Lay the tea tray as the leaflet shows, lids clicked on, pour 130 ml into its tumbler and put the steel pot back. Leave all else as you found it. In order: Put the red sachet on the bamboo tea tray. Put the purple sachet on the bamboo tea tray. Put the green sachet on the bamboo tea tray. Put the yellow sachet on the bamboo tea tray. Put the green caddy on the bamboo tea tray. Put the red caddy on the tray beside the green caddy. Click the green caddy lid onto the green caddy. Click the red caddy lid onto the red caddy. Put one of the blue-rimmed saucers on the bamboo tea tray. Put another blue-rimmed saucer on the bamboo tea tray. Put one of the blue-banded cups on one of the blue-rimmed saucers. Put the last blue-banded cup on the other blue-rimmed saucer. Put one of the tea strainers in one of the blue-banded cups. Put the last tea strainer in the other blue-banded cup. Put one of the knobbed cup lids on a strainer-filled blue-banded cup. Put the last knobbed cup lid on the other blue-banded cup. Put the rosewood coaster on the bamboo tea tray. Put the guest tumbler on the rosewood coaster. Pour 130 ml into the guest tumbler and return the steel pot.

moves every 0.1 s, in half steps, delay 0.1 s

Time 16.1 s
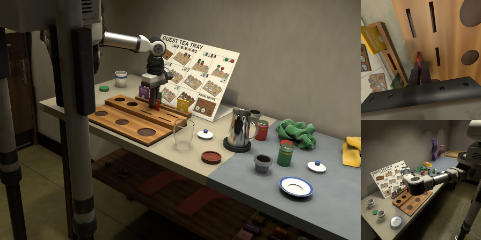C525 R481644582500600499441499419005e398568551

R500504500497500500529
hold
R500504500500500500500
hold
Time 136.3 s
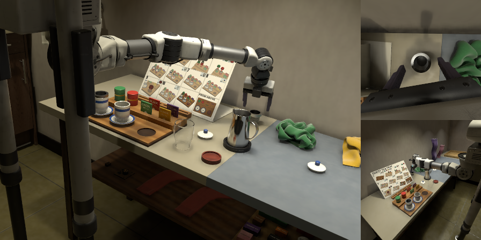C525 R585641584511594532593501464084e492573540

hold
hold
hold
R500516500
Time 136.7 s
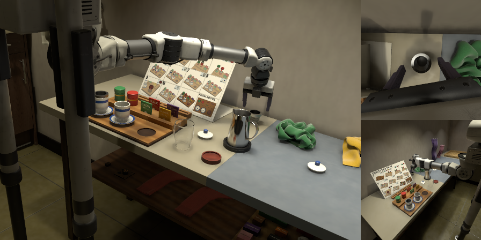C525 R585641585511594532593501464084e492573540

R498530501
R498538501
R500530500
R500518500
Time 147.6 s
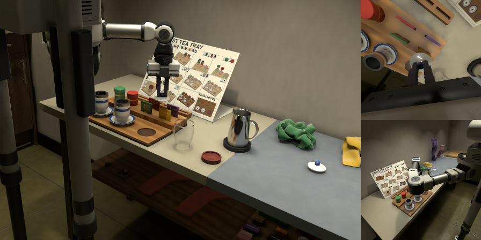C525 R486624558501600500599500515015e396568550

R361488540
R361494540e404502417
R361500540e416506416
R361506540e424510414
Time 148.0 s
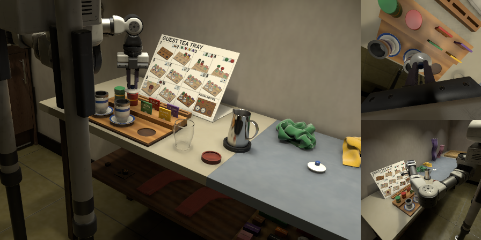C525 R458621566501600500599499515015e373566534

R377512536
R403520527
R440522517
hold
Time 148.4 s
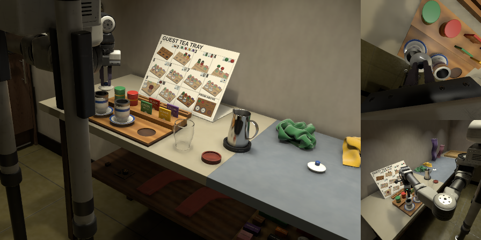C525 R434624573501600499599499515015e361569519

R495504504
hold
hold
R502508499
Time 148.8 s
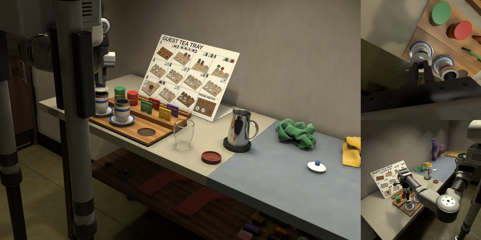C525 R430625574500600500599500515015e360569517

R502516499
R502524499
R500524500
R499516498
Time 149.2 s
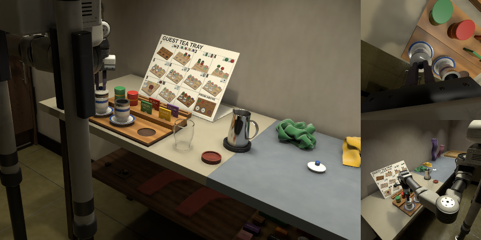C525 R431629574500600499599500515015e360570517

hold
hold
R500506500500500500500
hold
hold
R500506500500500500528
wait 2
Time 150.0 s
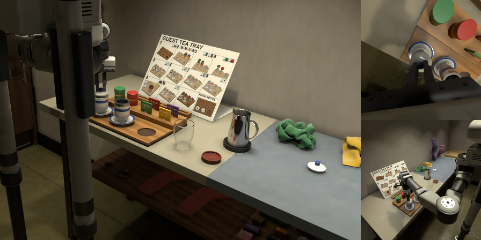C525 R430630574501600500599499515015e360571517

hold
hold
hold
R500492500
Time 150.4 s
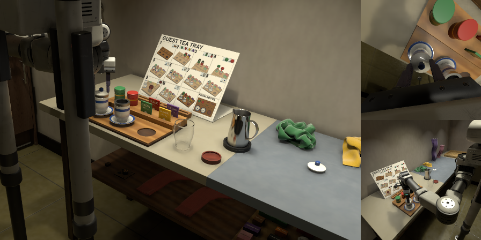C525 R430630574501600500599499515043e360572517

R500476500
R511464492
R533462474
R562472452
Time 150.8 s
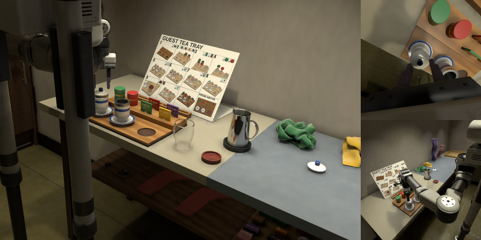C525 R432625573501600500599499515043e360569517

R590482434
R606492425
R614498421e551498567
R615502423e563504573
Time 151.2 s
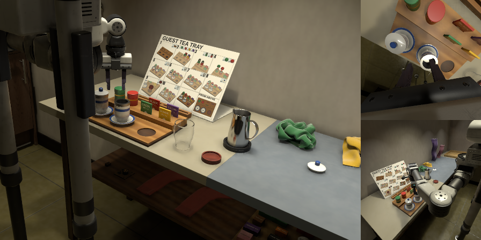C525 R450622560500600501599500515043e365567524

R618504424e579504581
R617506426e592500584
R618508428e608504582
R619510432
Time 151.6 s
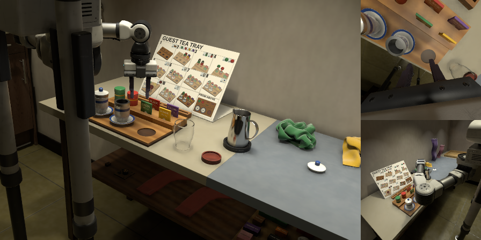C525 R473623544500600500599500515043e380567540

R622510433
R623512437500504500500
R624512439503512500500
R625512443507520500500e656504537
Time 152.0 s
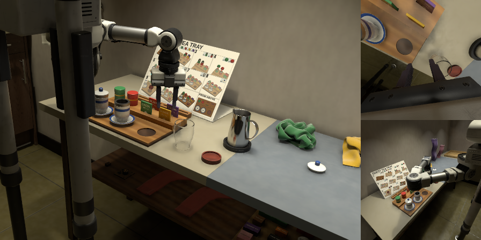C525 R498625531499600500599501513043e407567554

R625512448509528498500
R626514449509532498500
R629514452510534497500
R630514454510534497500
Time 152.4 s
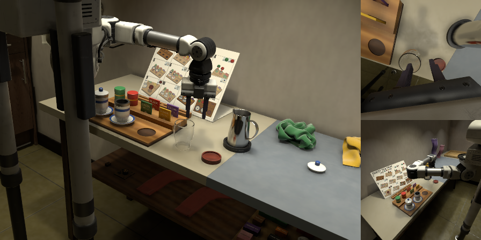C525 R523628520500600506600501494043e439567559

R631514458512534496500
R633516462512534496500
R634518463512534496500
R635516468511534495500
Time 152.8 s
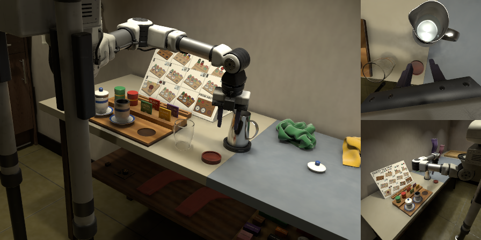C525 R549631512503599514596501471043e468566554

R636516469510534493500
R636518472510534493500
R637520474510534493500
R638520478510534493500
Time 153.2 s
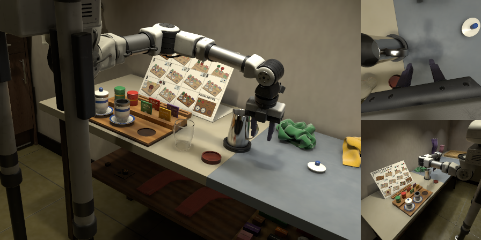C525 R576635505510598519587501450043e490567542

R639522480508534491500
R639524483508534491500
R637526484508534491500
R622526490508530491500
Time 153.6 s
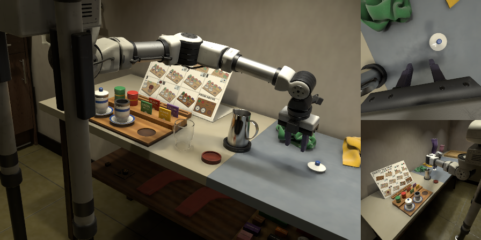C525 R604640500519596521573501431043e508570524

R594526493506522491500
R560522501504514492500
hold
R508504507502502499500
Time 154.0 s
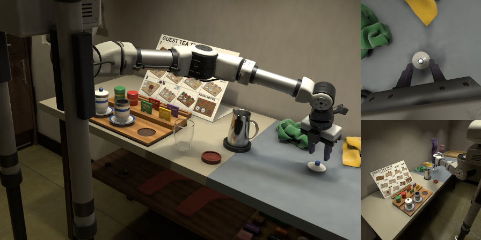C525 R620645498526594522562501422043e518574507

hold
hold
R501516504e498502497
R501534504e497510492
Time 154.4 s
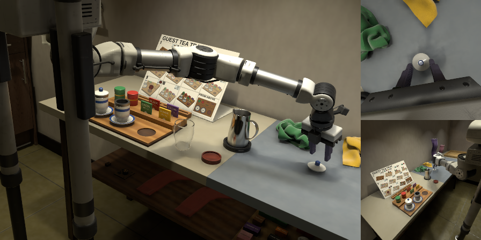C525 R621645499526594522562501422043e519575506

R500542503
R498540501
R501522502
hold
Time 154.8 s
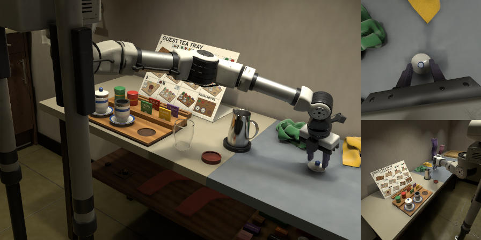C525 R621653499526594522562501422043e519578504

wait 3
R500500500500500500460
R500500500500500500460
R500500500500500500460
hold
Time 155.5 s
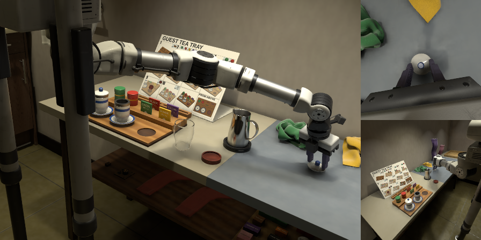C525 R621653499526594522562501422034e519578504

R500500500500500500473
hold
R497496500
R483472500500494500500
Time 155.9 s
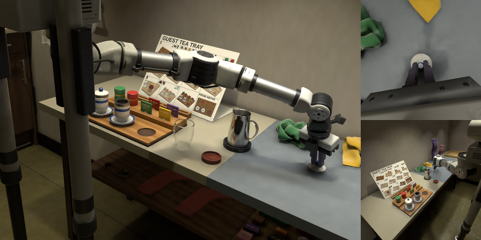C525 R621653499526594522562501422015e519578504

R460446502500486500500
R422432505500474500500
R389436507500462500500
R368448513498456501500
